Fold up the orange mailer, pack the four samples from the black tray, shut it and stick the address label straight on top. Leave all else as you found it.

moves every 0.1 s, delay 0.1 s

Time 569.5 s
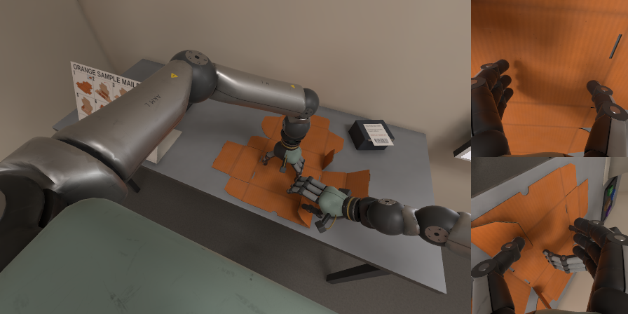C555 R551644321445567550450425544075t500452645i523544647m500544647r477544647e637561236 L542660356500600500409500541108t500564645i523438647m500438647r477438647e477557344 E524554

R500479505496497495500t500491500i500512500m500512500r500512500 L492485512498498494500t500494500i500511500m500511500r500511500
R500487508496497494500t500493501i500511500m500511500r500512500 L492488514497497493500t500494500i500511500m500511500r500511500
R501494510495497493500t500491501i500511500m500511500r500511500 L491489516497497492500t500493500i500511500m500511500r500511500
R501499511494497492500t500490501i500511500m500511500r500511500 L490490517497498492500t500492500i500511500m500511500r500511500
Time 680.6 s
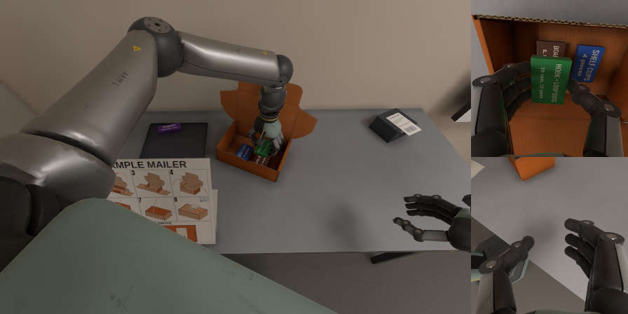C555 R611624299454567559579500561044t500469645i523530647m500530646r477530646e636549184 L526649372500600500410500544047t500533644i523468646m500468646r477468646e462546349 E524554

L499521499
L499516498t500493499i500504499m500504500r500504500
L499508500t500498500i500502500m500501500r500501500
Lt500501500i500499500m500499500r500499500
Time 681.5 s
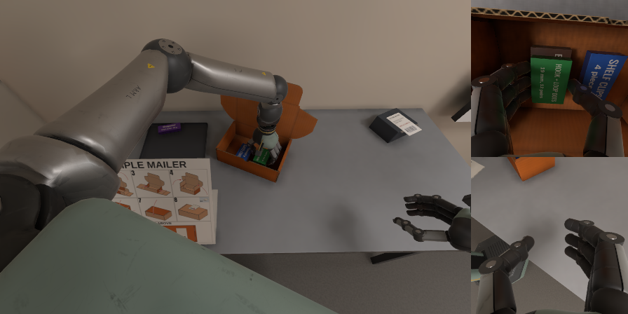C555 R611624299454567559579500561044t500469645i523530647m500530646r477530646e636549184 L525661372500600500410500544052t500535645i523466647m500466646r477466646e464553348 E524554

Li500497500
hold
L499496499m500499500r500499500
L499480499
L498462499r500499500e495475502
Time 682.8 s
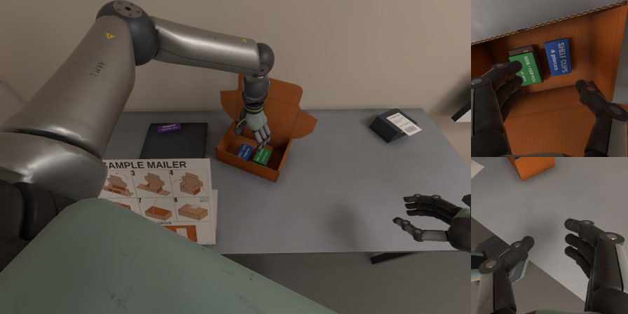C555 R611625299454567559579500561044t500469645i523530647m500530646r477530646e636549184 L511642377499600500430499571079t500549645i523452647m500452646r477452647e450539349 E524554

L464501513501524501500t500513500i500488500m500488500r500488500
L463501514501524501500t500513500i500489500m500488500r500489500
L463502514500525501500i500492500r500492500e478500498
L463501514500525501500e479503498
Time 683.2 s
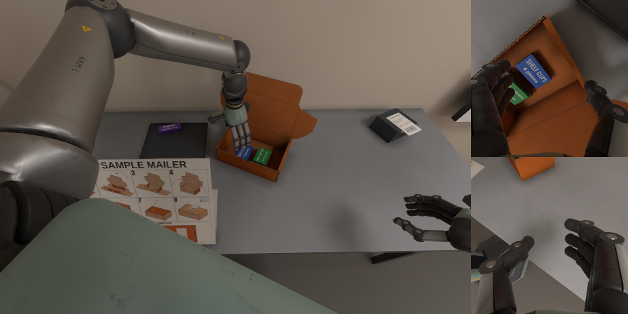C555 R611624299454567559579500561044t500469645i523530647m500530646r477530646e636549184 L494643385498600502465498594112t500565645i523436647m500435647r477436647e437535349 E524554

L463502514501525501500
L464501514501525501500e481502497
L463501514501525502500e481505497
L463501514501525501500e479506496
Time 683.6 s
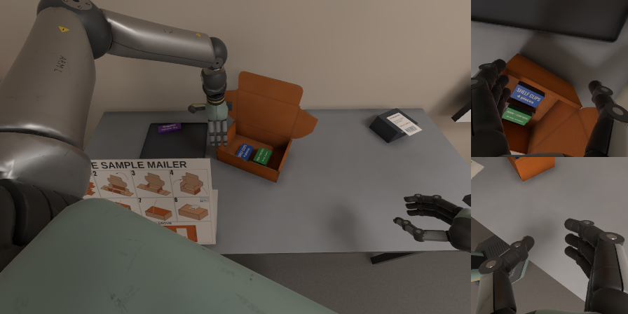C555 R611624299454567559579500561044t500469645i523530647m500530646r477530646e636549184 L480643390498600502498498600117t500568645i523433647m500433647r477433647e430535347 E524554

L463502514501525501500e481507496
L462502514501525501500e480508495
L463501514501525501500e483506495
L464501514501524501500e488503496
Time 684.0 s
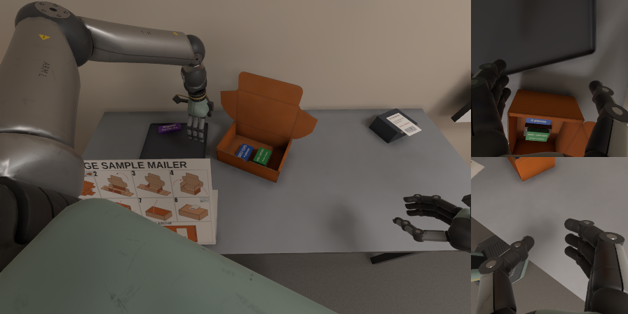C555 R611625299454567559579500561044t500469645i523530647m500530646r477530646e636549184 L464645396498600504535497594118t500569645i523433647m500433647r477433647e421538345 E524554

L465500513501525501500e488506496
L463500514501525502500e488507496
L463501513501524502500e492504497
L463502514501525501500e490507496
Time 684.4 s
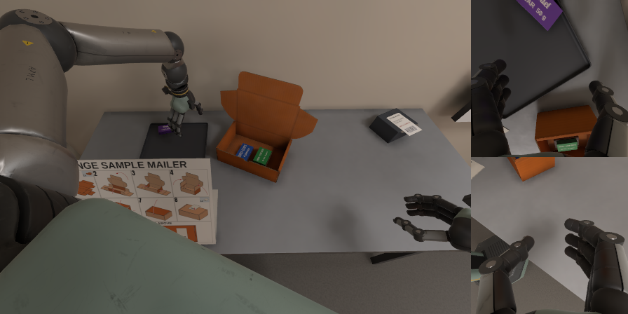C555 R611624299454567559579500561044t500469645i523530647m500530646r477530646e636549184 L449645403498600505567498575118t500569645i523433647m500433647r477433647e414540343 E524554

L464501514501525501500e492510497
L464501513500525501500e494509499
L466501513501524501500e498506499
L470502511501521501500e499508500
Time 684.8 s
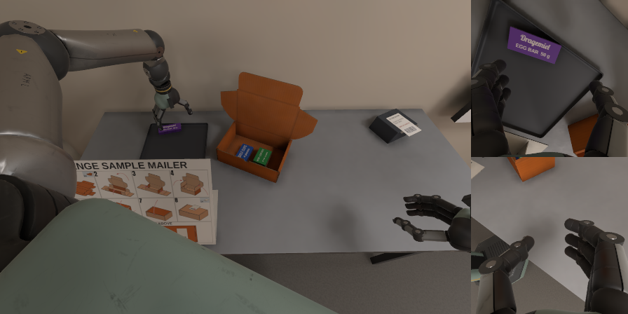C555 R611625299454567559579500561044t500469645i523530647m500530646r477530646e637549184 L433646409499600506589498545118t500569645i523433647m500433647r477433647e410544341 E524554

L481500507501514501500e502505500
L490499502500507501500e504503501
L496498500
hold
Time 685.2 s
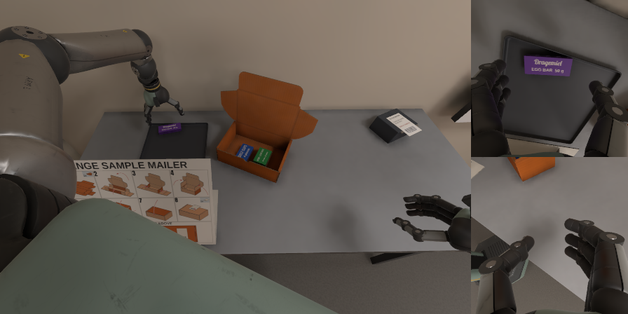C555 R611625299454567559579500561044t500469645i523530647m500530646r477530646e637549184 L424647413499600506597499524118t500569645i523433647m500433647r477433647e409545341 E524554

hold
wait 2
L501499499
hold
hold
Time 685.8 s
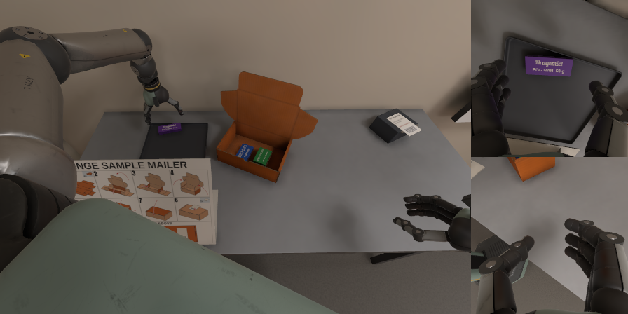C555 R611625299454567559579500561044t500469645i523530647m500530646r477530646e637549184 L424647413499600506597499524118t500569645i523433647m500433647r477433647e409545341 E524554

L500499498
hold
hold
L499518499
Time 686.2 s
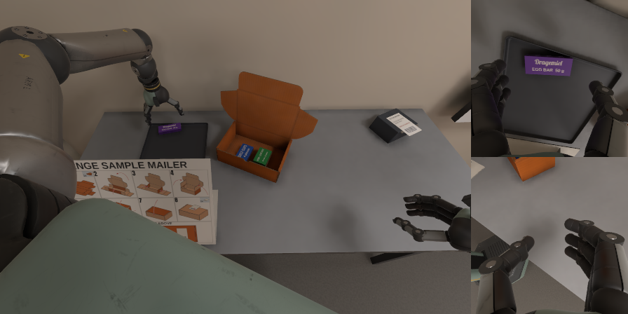C555 R611625299454567559579500561044t500469645i523530647m500530646r477530646e636549184 L425647413499600506597500524118t500569645i523433647m500433647r477433647e409545341 E524554

L499536499500499500500t500498500i500501500m500502500r500501500
L499536499t500496501m500501500
L500526500t500493502i500502501m500503501r500503501
L500521499t500501500i500499500m500499500r500499500
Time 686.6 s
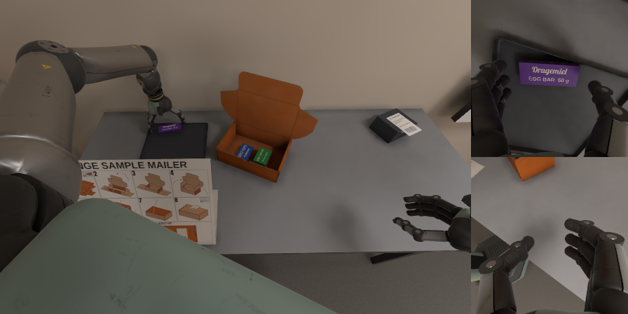C555 R611625299454567559579500561044t500469645i523530647m500530646r477530646e637549184 L424660413499600506597500524113t500566646i523434647m500435647r477434647e413553343 E524554

L500518498t500498500i500501500m500502500r500501500
L500510498t500502499i500500499m500500499r500500499
L500503499t500498499i500503499m500504499r500504499
Lt500495499i500506499m500506499r500508500
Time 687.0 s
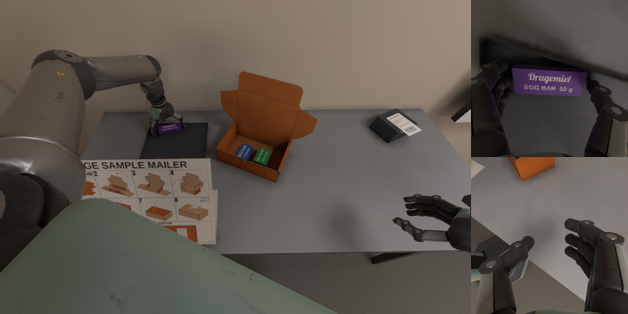C555 R611625299454567559579500561044t500469645i523530647m500530646r477530646e636549184 L424665413498600506597500524111t500565645i523435647m500437646r477434646e415556344 E524554

Lt500491500i500509500m500506500r500511501
Lt500491500i500506500m500506500r500508501
Lt500494500i500506500m500506500r500509501
Lt500506500i500505500m500502500r500509501
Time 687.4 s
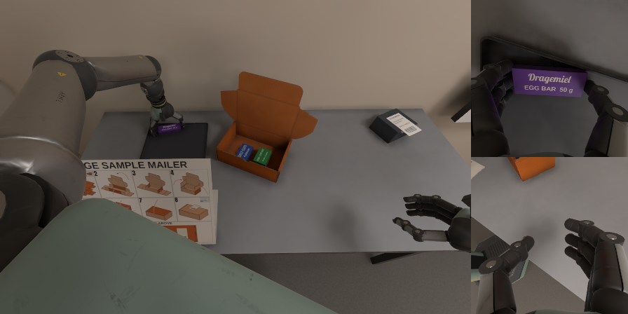C555 R611625299454567559579500561044t500469645i523530647m500530646r477530646e637549184 L424665413498600506597501524097t500558645i523442646m500443646r477437645e415556344 E524554

Li500501500
Lt500501500i500501500m500502500r500504501
Lt500493501i500504501m500505501r500506502
Lt500488501i500506501m500507501r500509502
Lt500487501i500507501m500508501r500511502
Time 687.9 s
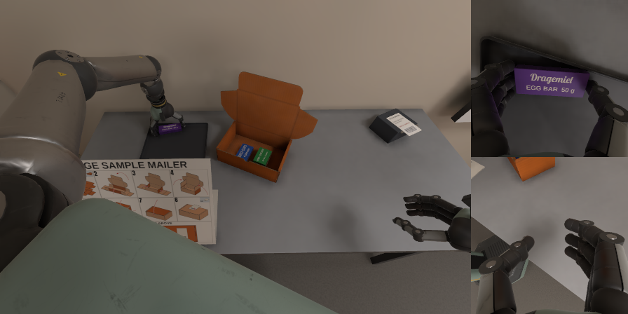C555 R611625299454567559579500561044t500469645i523530647m500530646r477530646e636549184 L424665413498600506597501524098t500561645i523445646m500445646r477439645e415556344 E524554

hold
L500497500i500508501m500509501
L501479500
L501459499
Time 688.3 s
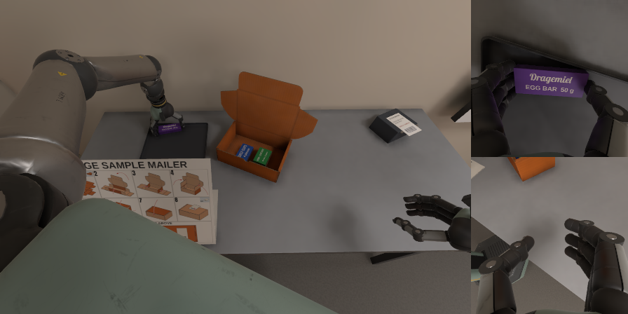C555 R611625299454567559579500561044t500469645i523530647m500530646r477530646e636549184 L424665413498600506597501524095t500558645i523446647m500445646r477445646e416556344 E524554

L505450494501499499500t500489501i500508500r500502500
L510453489500497499500
L516467487500489499500
L520482485499480499500
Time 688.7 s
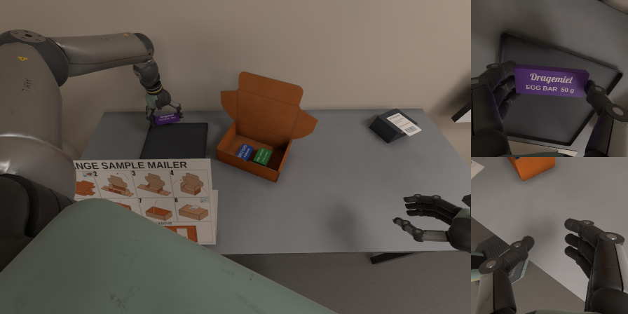C555 R611625299454567559579500561044t500469645i523530647m500530646r477530646e637549184 L427646411499600507596499526095t500559645i523446647m500446647r477448647e407545340 E524554

L525492482499476499500
L529495479499475499500
L530497476499476499500
L531498475499475498500e502499501
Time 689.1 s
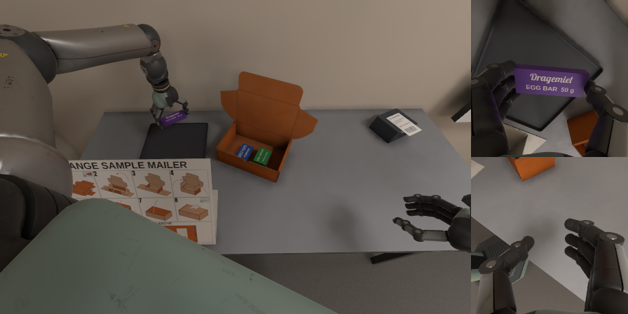C555 R611625299454567559579500561044t500469645i523530647m500530646r477530646e637549184 L437641404498600506583498556095t500559645i523446647m500446647r477448647e405544339 E524554

L531498476499475498500
L531498477499476499500
L532498478499475499500
L532499478500475499500e512496506
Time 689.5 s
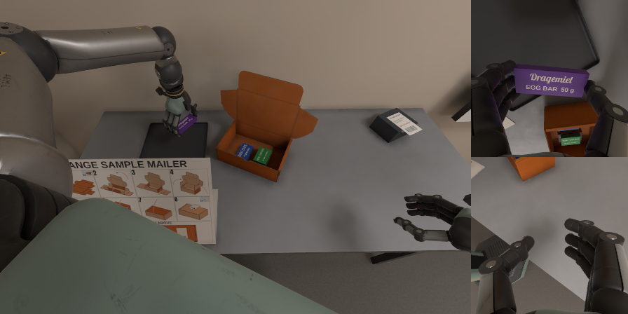C555 R611624299454567559579500561044t500469645i523530647m500530646r477530646e636549184 L453640392497600504552498585095t500559645i523446647m500446647r477448647e407544340 E524554

L531498480500476499500e514493507
L533498481499475498500e520493509
L534499483499475498500e521495509
L535499485499475499500e525497510
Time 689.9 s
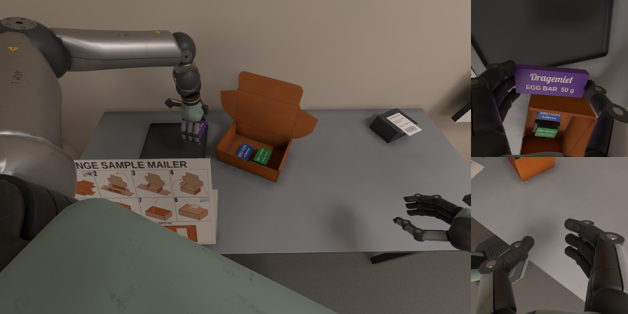C555 R611625299454567559579500561044t500469645i523530647m500530646r477530646e636550184 L467641384497600503518497598095t500559645i523446647m500446647r477448647e414542343 E524554

L536499487499475499500e528497510
L537498489499475498500e529495509
L536500490499475499500e531500509
L538499492499475499500e533503509
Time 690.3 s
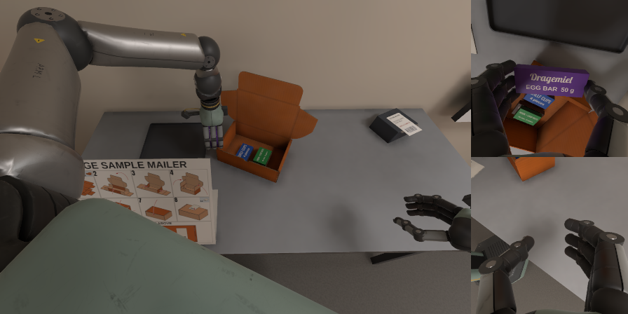C555 R611624299454567559579500561044t500469645i523530647m500530646r477530646e636549184 L480640379498600502485498599095t500559645i523446647m500446647r477448647e422539346 E524554

L538499493500475498500e535500507
L537500493500476498500e534498505
L538499493500476499500
L537498493499475499500e534502503
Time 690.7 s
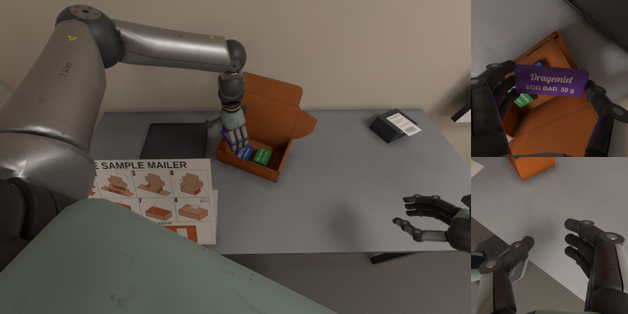C555 R611625299454567559579500561044t500469645i523530647m500530646r477530646e636549184 L497641376498600501450498587095t500559645i523446647m500446647r477448647e436540349 E524554

L537500493499475498500e536498501
L537499494500475498500
L534499494500477499500
L531500494500480499500e530504498
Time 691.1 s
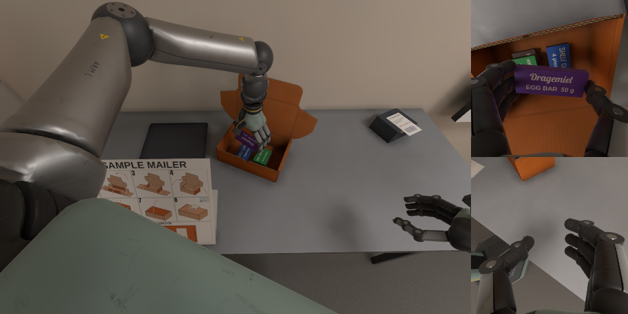C555 R611625299454567559579500561044t500469645i523530647m500530646r477530646e636549184 L514640374500600500422500562095t500559645i523446647m500446647r477448647e450540350 E524554

L520499496500487499500e524498497
L508499498500493499500e512496498
L502498499
hold
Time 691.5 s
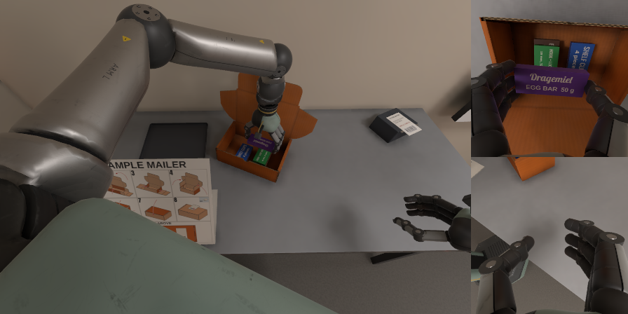C555 R610625299454567559579500561044t500469645i523530647m500530646r477530646e636549184 L524640372500600500410500544095t500559645i523446647m500446647r477448647e459540349 E524554

hold
hold
L499500499
hold
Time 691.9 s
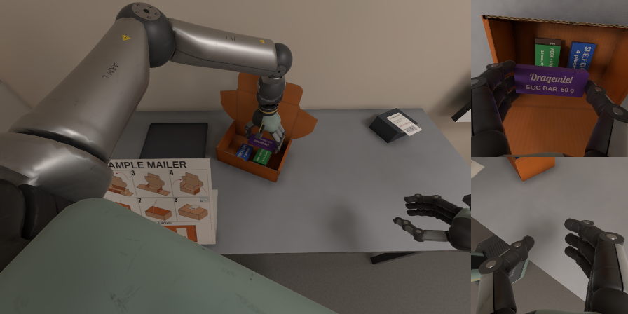C555 R611624299454567559579500561044t500469645i523530647m500530646r477530646e636549184 L524640372501600500410501543095t500559645i523446647m500446647r477448647e459539349 E524554

L498500499
hold
hold
L498499500
hold
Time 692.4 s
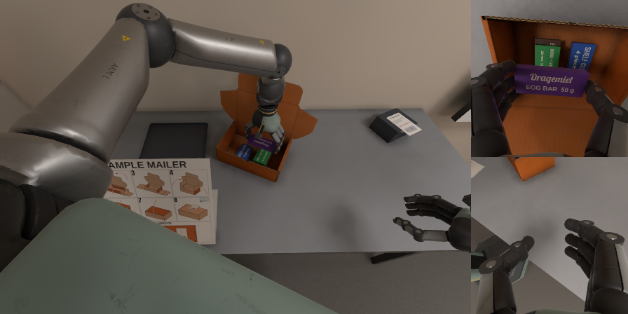C555 R611624299454567559579500561044t500469645i523530647m500530646r477530646e636549184 L524641372501600500410501544095t500559645i523446647m500446647r477448647e459540349 E524554

hold
L499518499
L499536499
L499536500
L499523500
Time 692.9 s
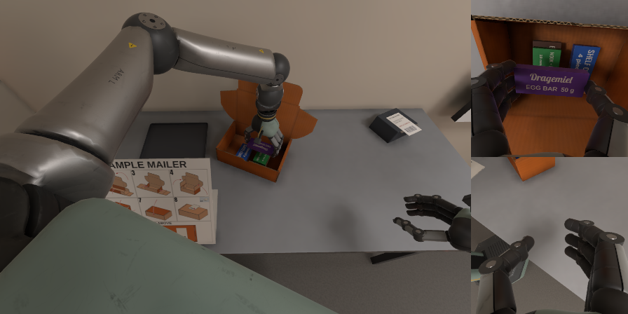C555 R611624299454567559579500561044t500469645i523530647m500530646r477530646e636549184 L524648372501600500410501544095t500559645i523446647m500446647r477448647e460545349 E524554

L499515499
L498512499t500491501i500506500m500506500r500501500
Lt500497500i500502500m500502500
L499501499t500501500i500499500m500499500r500499500
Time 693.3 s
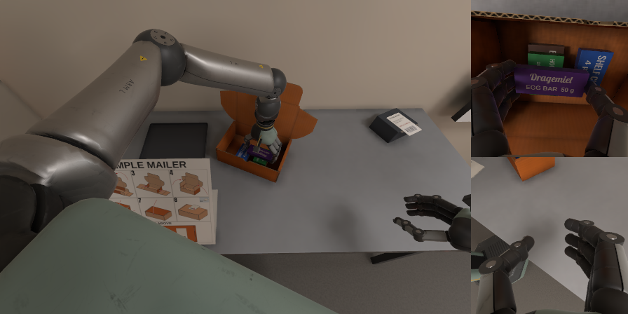C555 R611624299454567559579500561044t500469645i523530647m500530646r477530646e636549184 L524657372501600500410501544095t500559645i523446647m500446647r477448647e462550349 E524554

hold
Lt500501500i500499500m500499500r500498500
Li500499500m500499500
Lt500503500i500497500m500497500r500496500
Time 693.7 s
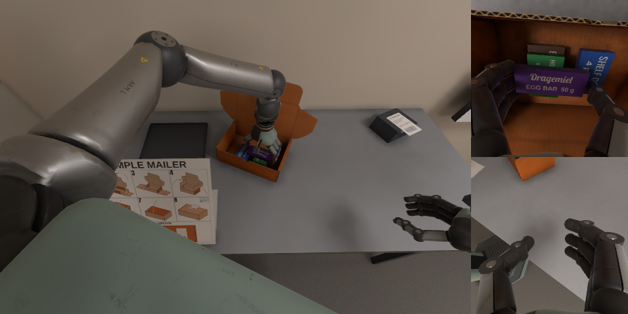C555 R611624299454567559579500561044t500469645i523530647m500530646r477530646e636549184 L524657372501600500410501544099t500561645i523445646m500444647r477447647e462550349 E524554

Lt500505500i500494500m500495500r500492500
Lt500504500m500495500
Lt500501500
Lt500499500
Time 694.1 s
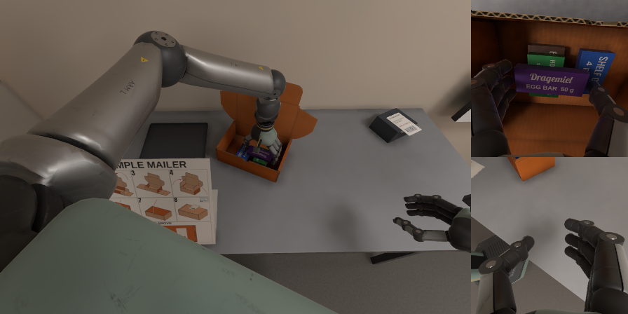C555 R611624299454567559579500561044t500469645i523530647m500530646r477530646e636549184 L524657372501600500410501544107t500565645i523440647m500440647r477440647e462550349 E524554

hold
L498497500t500499500
L498484500
L499469499
L499461499
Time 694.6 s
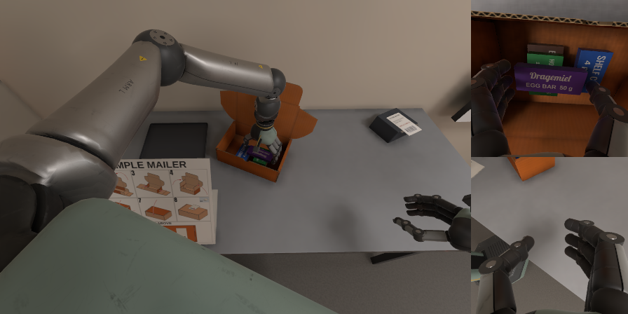C555 R611625299454567559579500561044t500469645i523530647m500530646r477530646e636549184 L523655372501600500410501544107t500563645i523439647m500439647r477439647e461549349 E524554

L496464500t500498500i500502500m500502500r500501500e495479500
L481478509502500499500t500495500i500506500m500505500r500504500e482484501
L466493518504500496500t500491500i500509500m500508500r500507500e464492502
L457500523505500494500t500489500i500510500m500510500r500510500
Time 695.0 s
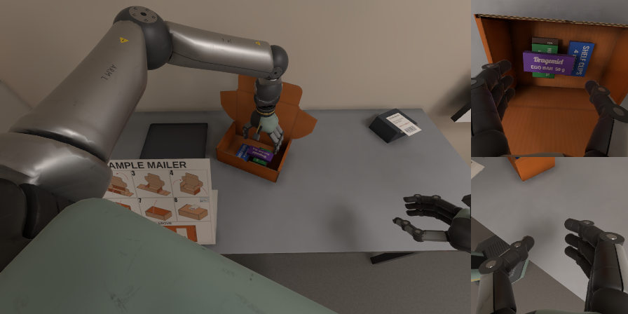C555 R610625299454567559579500561044t500469645i523530647m500530646r477530646e636549184 L520641374501600502410501544103t500562645i523441646m500441647r477440647e455540350 E524554

L456500524506500494500t500491500i500511500m500511500r500511500
L457500522506500495500t500493500i500511500m500511500r500511500
L460501521506500495500t500495500i500511500m500512500r500511500
L465506519505500495500t500494500i500511500m500512500r500511500
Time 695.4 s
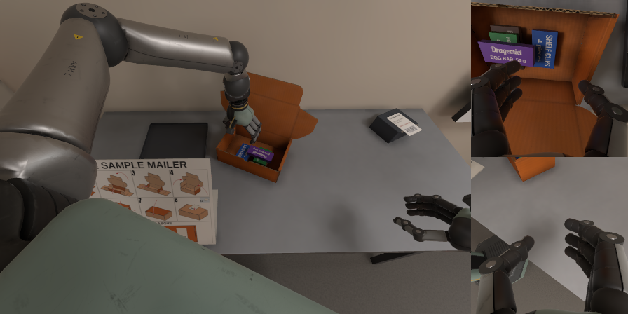C555 R611624299454567559579500561044t500469645i523530647m500530646r477530646e636549184 L501641385511599510410505544078t500551645i523455646m500455647r477454647e430540348 E524554

L469513516504500496500t500492500i500512500m500512500r500511500
L481520509503500498500t500491500i500512500m500511500r500511500
L493524503t500491500i500512500m500511500r500512500e501510501
L499524501t500490500i500506500m500506500r500511500e507510503
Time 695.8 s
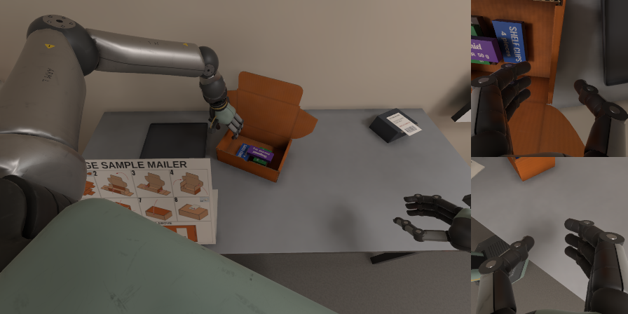C555 R611624299454567559579500561044t500469645i523530647m500530646r477530646e637549184 L491647391515598515411507544059t500544645i523467647m500467647r477466647e422544346 E524554

L500522500t500489500i500505500m500505500r500506500e508511503
L499514499t500488500i500504500m500504500r500504500
Lt500488500i500503500
Lt500492498i500505499m500505499r500506499
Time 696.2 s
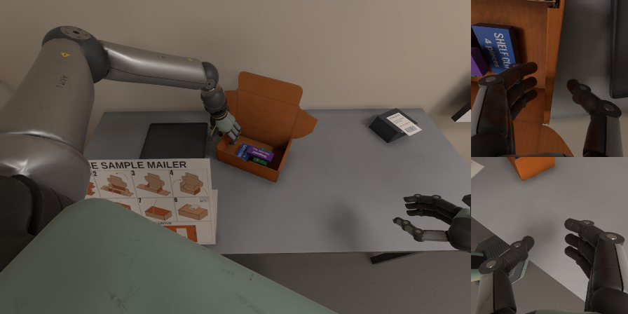C555 R611625299454567559579500561044t500469645i523530647m500530646r477530646e636549184 L490656391515598515411507544040t500533645i523475647m500475647r477475647e424548347 E524554

Lt500499500i500501500m500501500r500502500
Lt500498500i500504500m500504500r500505500
Lt500496500i500504500m500504500r500505500
Li500504500m500505500r500506500
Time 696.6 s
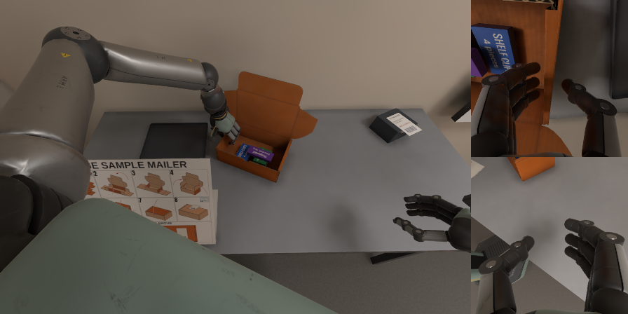C555 R611625299454567559579500561044t500469645i523530647m500530646r477530646e636549184 L491656392515598516411507544030t500526645i523479646m500479646r477480647e424548347 E524554

Lt500495500i500504500m500505500r500506500
Lt500496500i500504500m500504500r500505500
Lt500496500i500504500m500505500r500506499
Lt500496500i500504500m500505500r500506499
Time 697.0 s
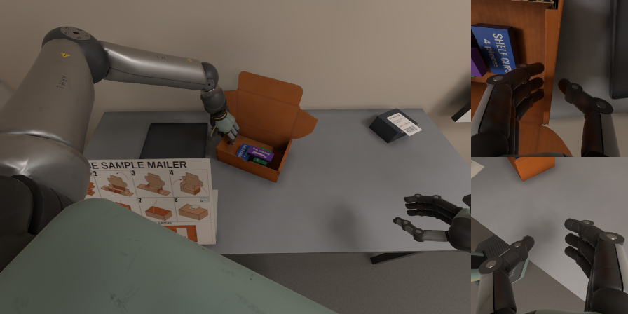C555 R611625299454567559579500561044t500469645i523530647m500530646r477530646e636549184 L491656392515598516411507544019t500521645i523484646m500484646r477487647e424548347 E524554

Lt500496500i500504500m500505500r500505500
Lt500496500i500504500m500505500r500499500
Lt500496500i500504500m500505500r500499500
Lt500496500i500504500m500502500
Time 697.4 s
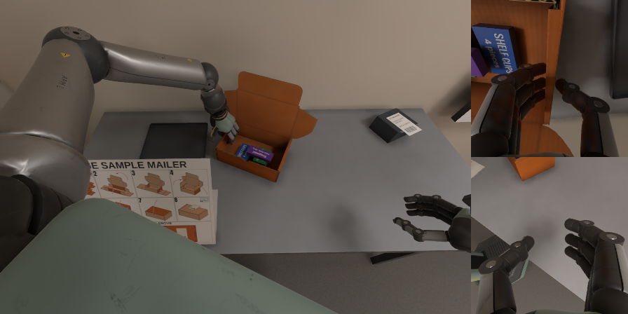C555 R611625299454567559579500561044t500469645i523530647m500530646r477530646e636549184 L491656392515598516411507544010t500517645i523489646m500489647r477489647e424548347 E524554

Lt500496500i500505500m500499500
L499500499t500495498i500503499m500504498r500503499
Lt500484492i500509496m500512495r500510496
Lt500473484i500515492m500518492r500516493
Lt500471483i500516492m500518492r500515493
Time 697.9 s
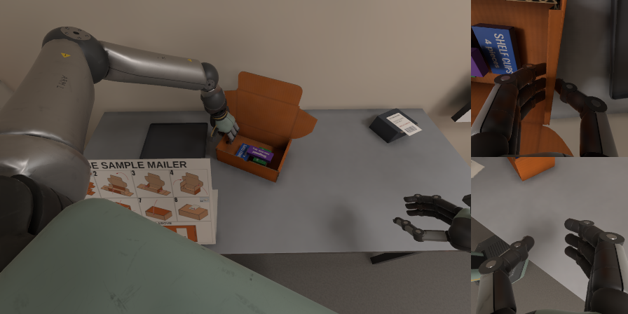C555 R611625299454567559579500561044t500469645i523530647m500530646r477530646e636549184 L491656391515598516411507544003t500513644i523492646m500492646r477492646e424548347 E524554

Li500516492r500515493
Lt500472483
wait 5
L502499498
L516499490
L531499482
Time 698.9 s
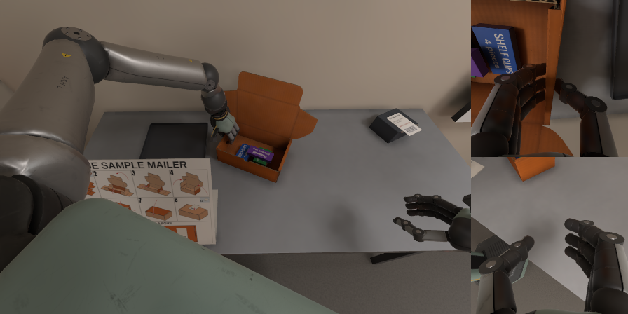C555 R611624299454567559579500561044t500469645i523530647m500530646r477530646e636549184 L492656391515598516410507544003t500513644i523492646m500492646r477492646e424548347 E524554

L539498478500499500500
L541498477
L541499477e534502505
L539499478e535502504
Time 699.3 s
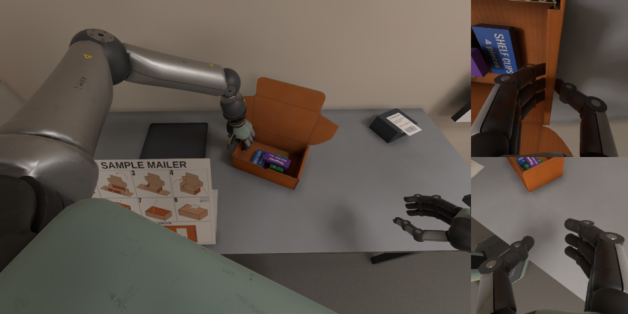C555 R611625299454567559579500561044t500469645i523530647m500530646r477530646e636549184 L508656382515598516410507543003t500513644i523492646m500492646r477492646e434549349 E524554

L535499480500499500500e532502502
L533498481
L521498488
L509500494
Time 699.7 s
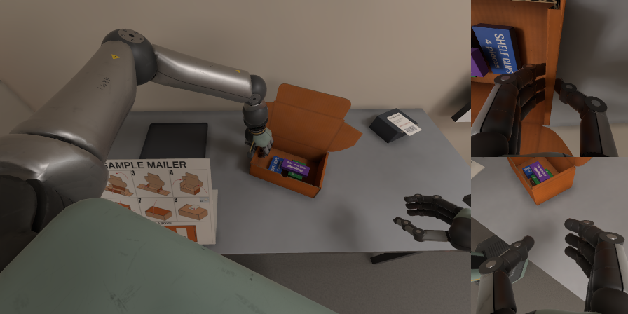C555 R611625299454567559579500561044t500469645i523530647m500530646r477530646e636549184 L524656374515598516410507543003t500513644i523492646m500492646r477492646e447550350 E524554

L502499498
hold
L499499499
hold
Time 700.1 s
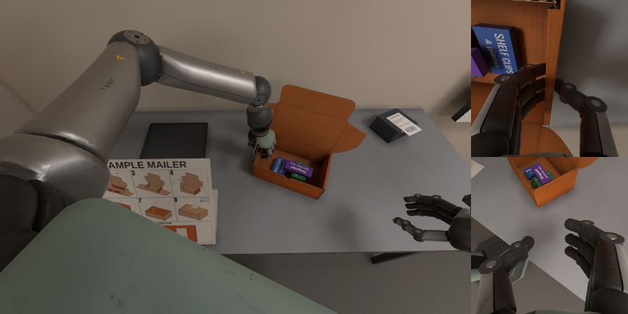C555 R611624299454567559579500561044t500469645i523530647m500530646r477530646e636549184 L525656373515598516410507542003t500513644i523492646m500492646r477492646e450550350 E524554

hold
B500497502
B500491506
B500483510
B500476514
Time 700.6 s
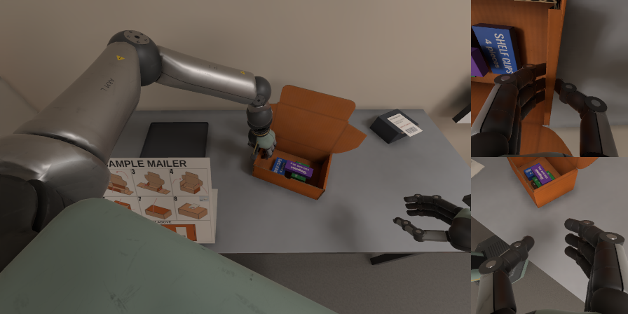C555 R611624299455567559579500561044t500469645i523530647m500530646r477530646e636549183 L526656373515598516410507543003t500513644i523492646m500492646r477492646e450550350 E524554

B500470517
B500464521
B500459524
B500452529
